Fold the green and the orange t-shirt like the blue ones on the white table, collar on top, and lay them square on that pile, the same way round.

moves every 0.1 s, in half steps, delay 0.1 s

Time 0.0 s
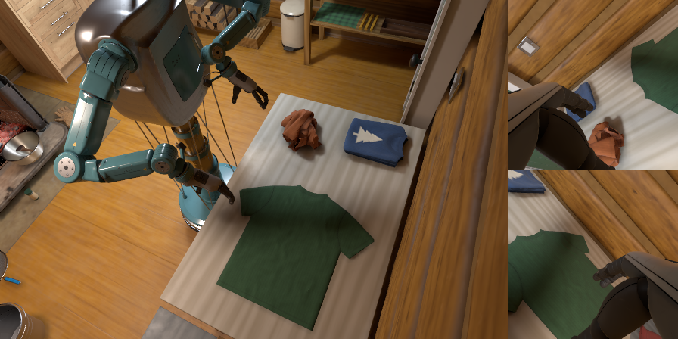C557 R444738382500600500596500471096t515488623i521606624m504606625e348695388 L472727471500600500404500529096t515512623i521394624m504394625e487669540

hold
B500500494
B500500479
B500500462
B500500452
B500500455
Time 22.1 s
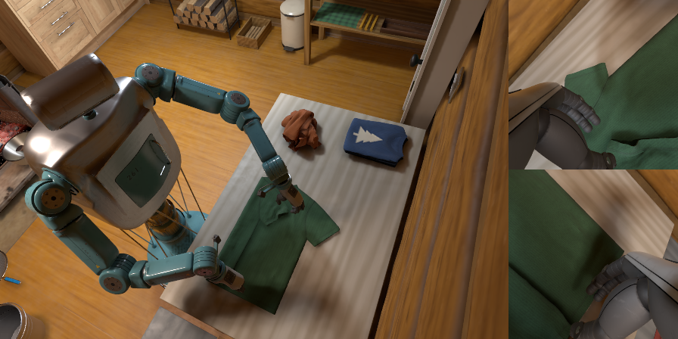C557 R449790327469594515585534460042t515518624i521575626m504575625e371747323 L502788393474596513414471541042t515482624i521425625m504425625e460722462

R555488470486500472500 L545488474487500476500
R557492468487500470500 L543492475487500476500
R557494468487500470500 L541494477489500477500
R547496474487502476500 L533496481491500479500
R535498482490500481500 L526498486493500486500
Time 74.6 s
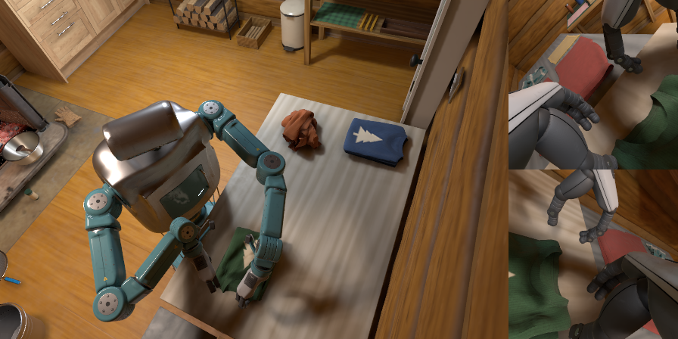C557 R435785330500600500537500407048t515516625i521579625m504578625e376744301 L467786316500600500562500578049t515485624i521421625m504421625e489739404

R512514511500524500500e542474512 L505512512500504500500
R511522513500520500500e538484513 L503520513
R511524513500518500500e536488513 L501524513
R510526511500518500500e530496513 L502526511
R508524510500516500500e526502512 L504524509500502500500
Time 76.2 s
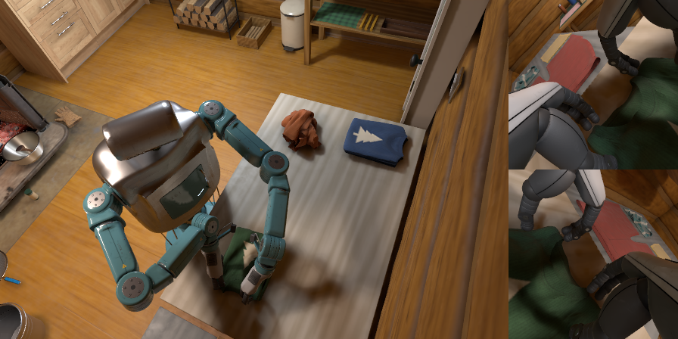C557 R440797335500600500505500400048t515516625i521579625m504578625e392736307 L469797321500600500564500577049t515485624i521421625m504421625e492745409

R500516500e506490501 L500518500
R500506500e502496500
hold
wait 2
L500502500
R500504500 L500506500
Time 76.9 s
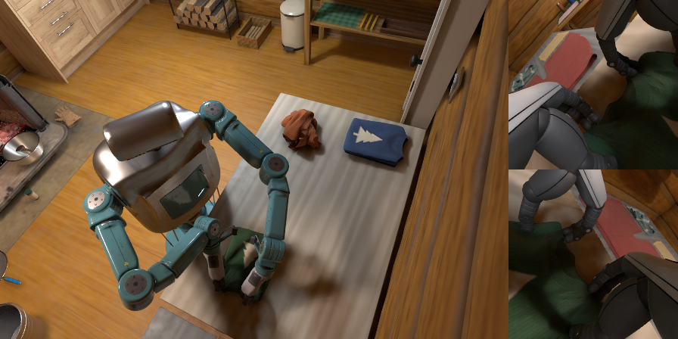C557 R440801335500600500504500400048t515516625i521579625m504578625e394734307 L469801321500600500564500577049t515485624i521421625m504421625e492747409

R500506500 L500508500
R500508500 L500508500
R500508500 L500508500
R500508500 L500508500
L500508500
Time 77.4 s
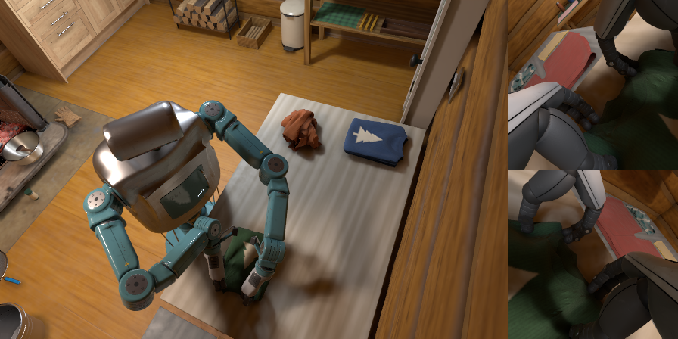C557 R440803335500600500504500400048t515515625i521579625m504578625e394734307 L469803321500600500564500577049t515485624i521421625m504421625e491748409

R500504500 L500508500
L500508500
Rt500499500
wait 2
R498504500
Rt501499500
R500504500500500500500t501501500i500499500m500499500 Lt501498500i500501500m500501500
Rt500505500i500495500m500495500 Lt500495500i500505500m500505500
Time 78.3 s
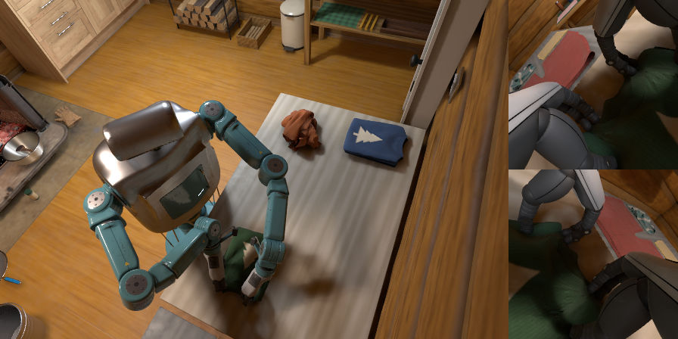C557 R440803335500600501504501400048t515515624i521579625m504578625e394735307 L468803321501600500564499577049t515485624i521421625m504421625e491749408

R500506500
Ri500496500m500495500 Li500504500m500505500
Rt500505500i500496500m500495500 L500508500t501495500i500504500m500505500
R499506498i500496500m500495500 Li500504500m500505500
Rt501505500i500496500m500495500 Li500504500m500505500
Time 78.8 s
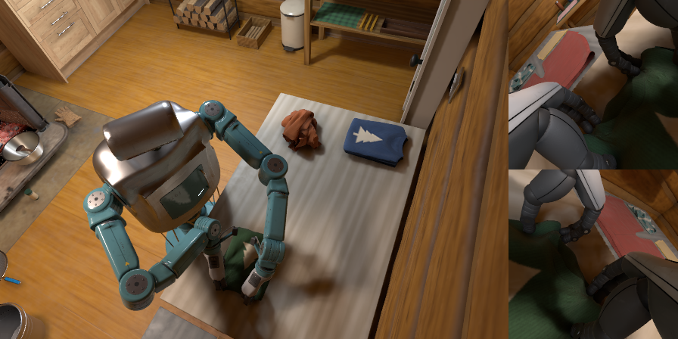C557 R440803335500600501505501400040t515518624i521573625m504572625e394735307 L469803321501600500564499577041t514484624i521427625m504428625e491749408

Rt501506500i500496500m500495500 Lt501500500i500504500m500505500
Ri500496500m500495500 Li500504500m500505500
Rt500507500i500495500m500495500 Li500504500m500505500
Rt500501500i500495500m500494500 Li500504500m500505500
Ri500495500m500494500 Li500504500m500505500
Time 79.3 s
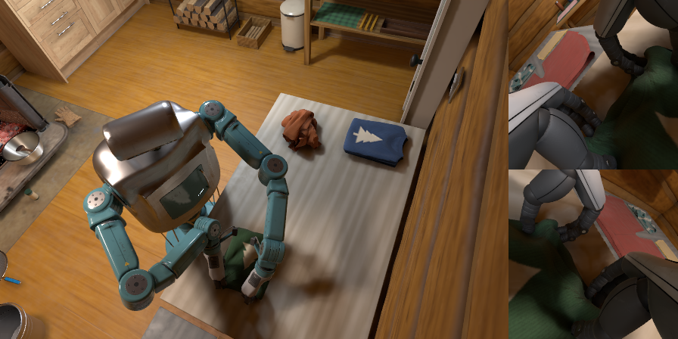C557 R440803335500600501505501400031t515520625i521568625m504564626e394735307 L468803321501600500564499577036t514485624i521433625m504435625e491749408

Ri500495500m500494499 Li500504500m500505500
Ri500495500m500494499 Li500504500m500506500
R500508498i500494500m500494500 Li500505500m500506500
Ri500494500m500495500 Li500505500m500506499
R498506500i500493499m500494499 Li500505500m500506499
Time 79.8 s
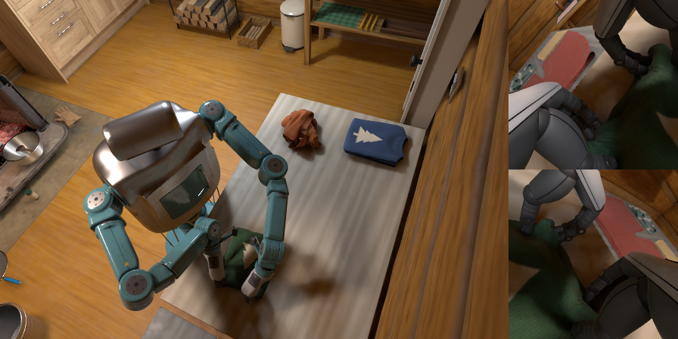C557 R440803335500600501504501400025t515519625i521561626m504557626e394735307 L468803321501600500564500576030t515485624i521439625m504442626e491749408

R498506500i500493499m500493499 Li500505500m500506500
Ri500493499m500494499 Li500506500m500506500
Rm500494500 Li500506499m500506499
R500508500i500494499 Li500507499m500502499
Rm500497499 Li500506499
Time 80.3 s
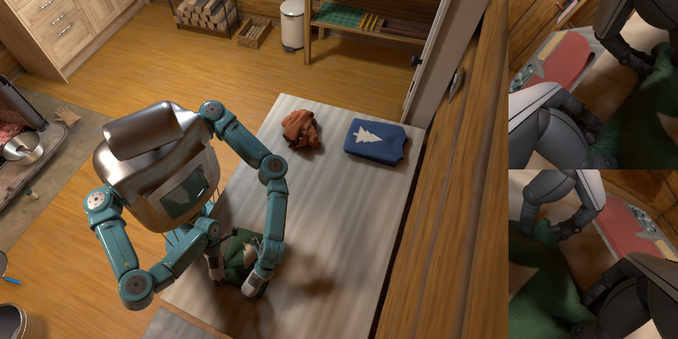C557 R440803335500600501504501400018t515519625i522554626m504550626e394735307 L468803321501600500564500576024t515486624i521445626m504448626e491749408

Ri500495499 Li500505499
Rt501516498i499494498m501496498 Lt501485498i499506497m501505498
Rt502529493i498486494m501491496 Lt502471494i498514493m501510496
R498506500t504541486i497479489m501487493 Lt504459488i497520489m501514493
Rt504539484i496478488m501487492 Lt503464487i496518490m501512493
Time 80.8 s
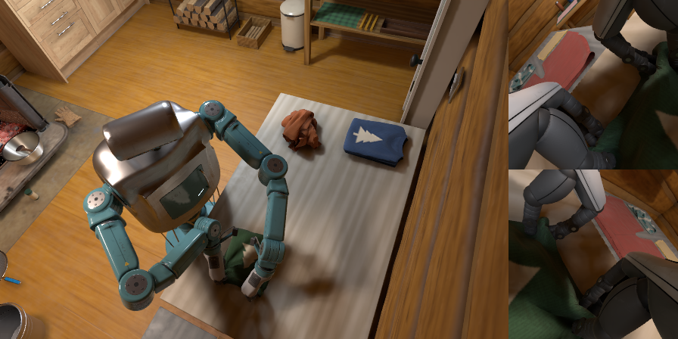C557 R440803335500600501504501400008t516524625i522548625m504547626e394735307 L468803321501600500564500576010t516478624i522455623m504451625e491749408

Lt503466488m501512494
R498508500t503538484i497478488 Lt503466487i496520489m500513494
Rt504538484i497477488 Lt503465486
Rt504539484i497477487 Lt503464486
Ri497477487 Lt503462485
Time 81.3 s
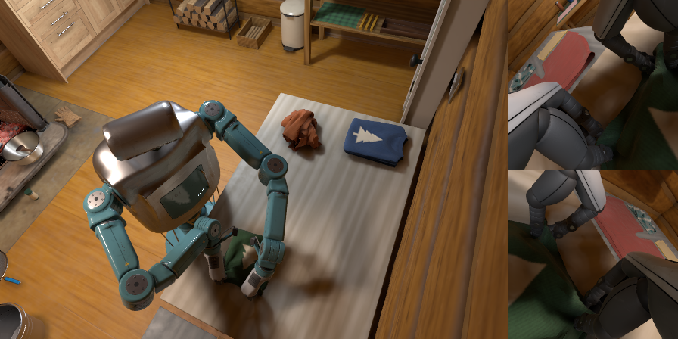C557 R440803335500600501504501400006t516527624i521547625m505547626e394735307 L468803321501600500564500576005t516474624i521455624m505454625e491749408

Li496521488
hold
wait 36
R498496500e505484503 L504494501
R498482501e509464504 L505480503
R501464506498498501500e513450507 L509462506500502502500
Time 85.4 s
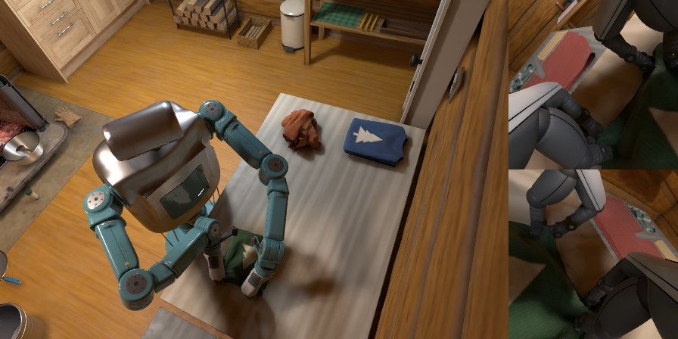C557 R440802335500600501504501400005t516527624i521547625m505547626e394734307 L468802321501600500564500576004t516473624i521455624m505453626e491748409

R502448511e516438512 L508448510
R503442515e513434513 L509440513
R504444517e511434515 L513442515
R509444521e515438522 L514444518
R510446525e516438527 L515446524
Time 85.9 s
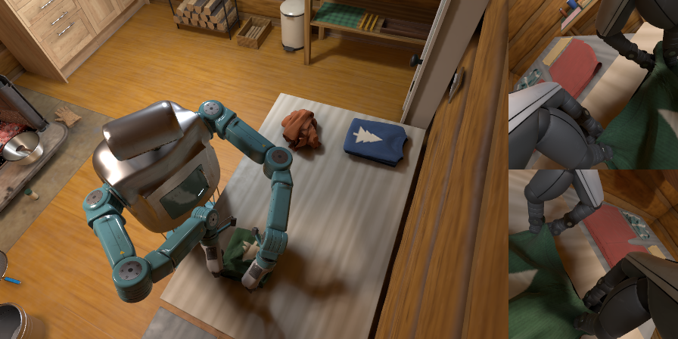C557 R441789338500600500505499400005t516527624i521547625m505547626e397718310 L471789325500600500565500576004t516473624i521454624m505454625e495742411

R511448529e514444526 L516444527
R513450532 L518446529
R512460528 L517458525
R509472521 L514472520t503463485
R503486511 L508484510
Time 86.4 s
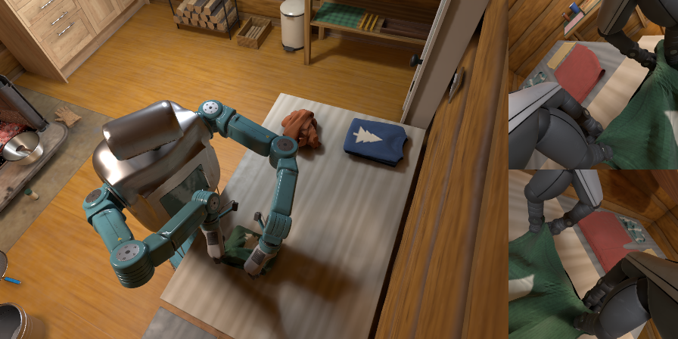C557 R444776345500600499505499400005t516527624i521547625m505547626e401706317 L474776331500600500565500576004t516473624i521454624m505454625e501736418

R501496504
hold
hold
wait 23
R502494507 L504492507
R506488516 L507482514
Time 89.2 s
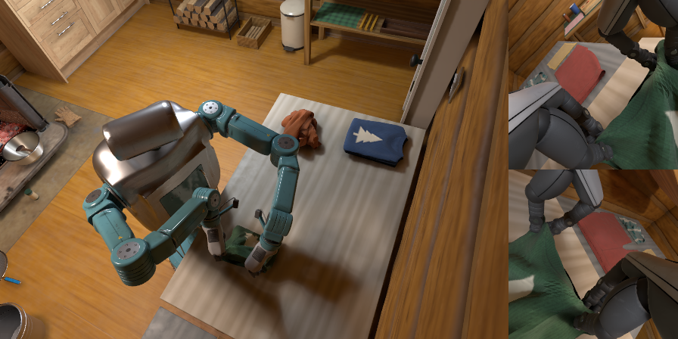C557 R445775346500600500505500400005t516527624i521547625m505547626e402705318 L475775333500600500565500576004t516473624i521454624m505454626e502735419

R513478524e513474524 L509472523e508494510
R516470528e514458534 L511466529e517482525
R518462535e514460536 L514460534
R520458538e513460540 L517456539502498500500
R523454534502502500500e508454543 L519452540
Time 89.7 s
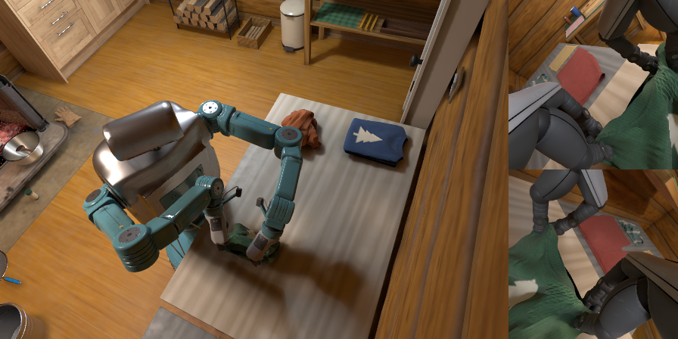C557 R449767354500600500505500400005t516527624i521547625m505547626e405698324 L477767340500600500565500576004t516473624i521454624m505454626e505732424

R521452534502500500500e507460541 L517450539
R519450531500496500500e500456541 L519452540500496500500
R520448529498492500500e495454540 L520450538498492500500
R520442529498486500500e497470530 L521446540498488501500
R518440527498484501500e500484518 L523446541498486501500
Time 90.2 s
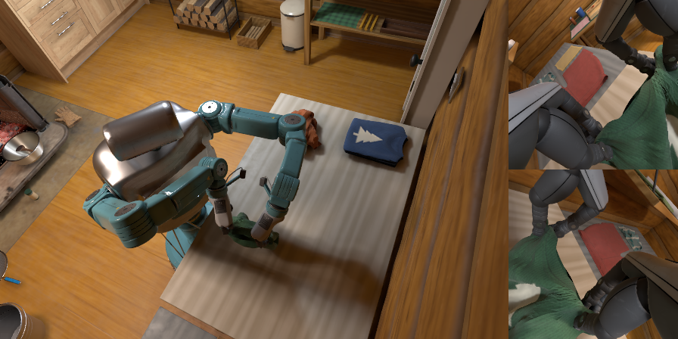C557 R454754362499600499509499400005t516527624i521547625m505547626e406686335 L482754350500600499561501579004t516473624i521454624m505454626e510726434

R518444519498482501500 L524448537498484501500
R515452514498482501500 L521454532498484501500
R513466505496480501500 L517466525498482501500
R512476495496480499500e484484500 L515474516498480500500
R511482488498478500500e479484493 L516480510498480500500
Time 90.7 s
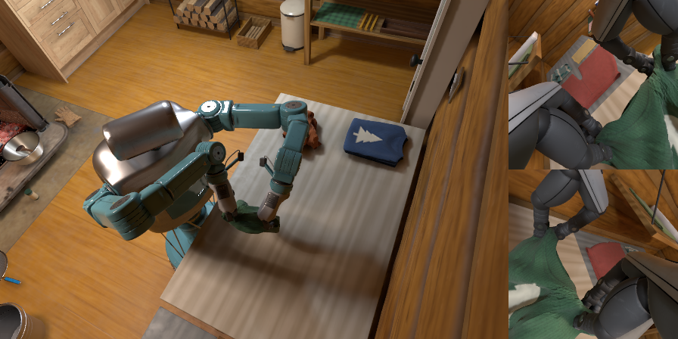C557 R458742366498600496526497403005t517527624i521547625m505547626e405683339 L488742358499600497549504587004t515473624i521454624m505453626e512721445

R512484484498478500500 L515482506498480500500
R515484481496480499500 L517484504496478499500
R515488479496480499500 L517486504498478501500
R516488477498478500500 L518488502498478501500
R516490475498478500500 L518488500496478499500
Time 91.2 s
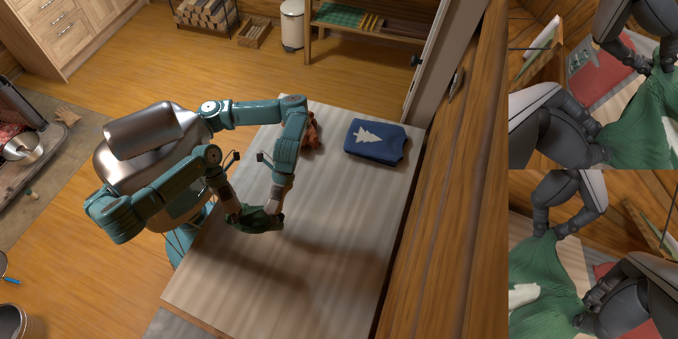C557 R462738361500600493544494410005t518528624i521548625m505547626e401681336 L492738360499600494531506595004t514473624i521454624m505453626e513719450

R516490475496480499500 L518490500496478499500
R518492476496480499500 L518490500496478499500
R519494474498478501500t501539483 L519492498498478500500
R517496473498478501500 L515494496498480500500
R516496475498480500500e490518473 L514496495496480499500
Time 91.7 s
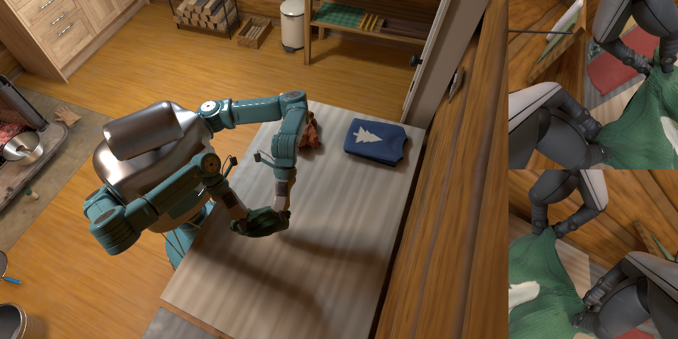C557 R467736355501600491560492421005t519528624i521548625m505547626e398682330 L497735360502600492511508599004t513473624i521454624m505453626e513717452

R518496478497480497500 L513496497496478499500
R518498476497478497500 L514496495498478500500e498486508
R518496476497478497500i496475486 L512496495498478500500e497484503
R517498473498478500500 L510496494497478497500
R519498474498480500500 L510500494497478497500
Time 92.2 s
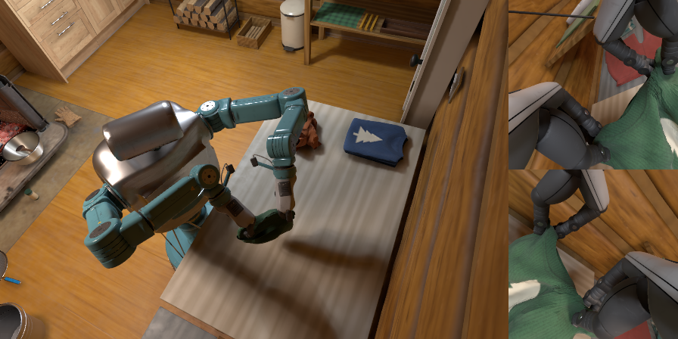C557 R472735348504599489574489434005t520528624i521549625m505547626e395686324 L500734358504599489492511599004t512472624i521454624m505452626e512714454

R519498472499480498500t500538483 L510500492498478500500
R519498474499478498500 L510498492498478500500
R519498474499478498500 L510496492497478497500t507463485
R519498472497478497500 L510498494497480497500
R522498470496480499500 L510500494498480500500
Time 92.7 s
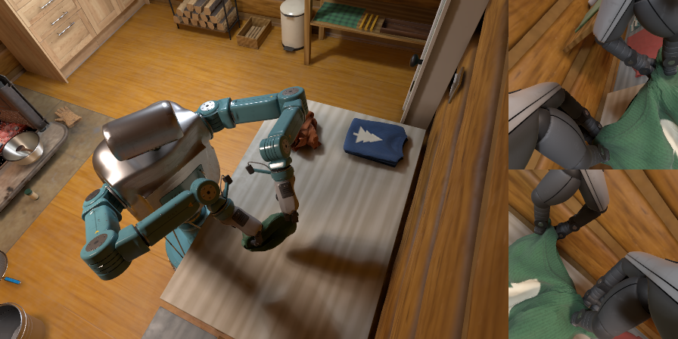C557 R477734341508599488586488450004t521528624i522549625m505546626e391691318 L503734356508599488472514595004t511472624i521455624m505452626e512713452

R522498470498480500500 L508500492498478500500m501514491
R519500474499480498500 L509498490499480498500
R516500475499482498500 L506498491499482498500m501514491
R513500480498486500500 L504498493498486500500
R509500488498490500500 L503500495498490500500
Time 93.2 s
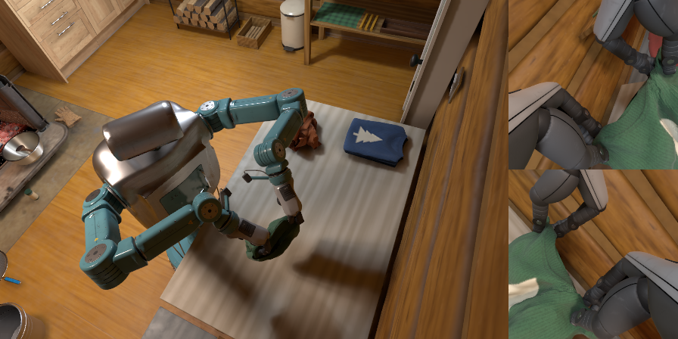C557 R482734334511599488593486466004t522529624i522549625m505546625e389695314 L505734354511599488456516589004t510472624i521455624m504452626e511711449

R504500493
hold
hold
R500500500
hold
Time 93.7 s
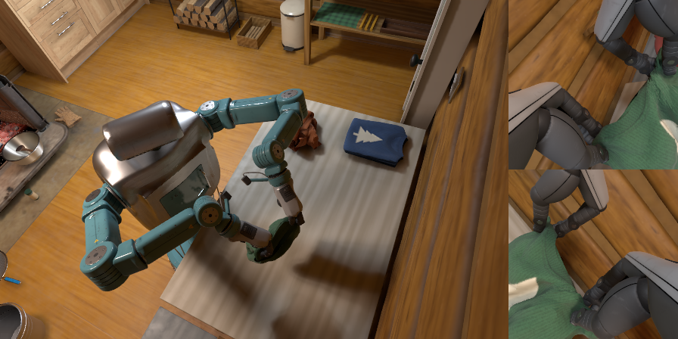C557 R483734333511599487594485469004t522529624i522549625m505546625e389697313 L506734353512599488454516587004t510472624i521455624m504452626e511711448

hold
R500500500
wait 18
B499502505
B497510518
B495519534
B493528548
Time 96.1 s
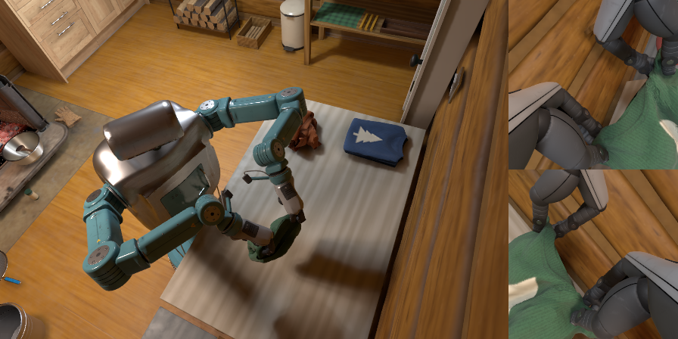C557 R486734336512599488594485471004t522529624i522549625m505546625e393697315 L507734357512599489452516586004t510472624i521455624m504452626e511711452

B491534559
B489537565
B489537565
B490535561
B492530553
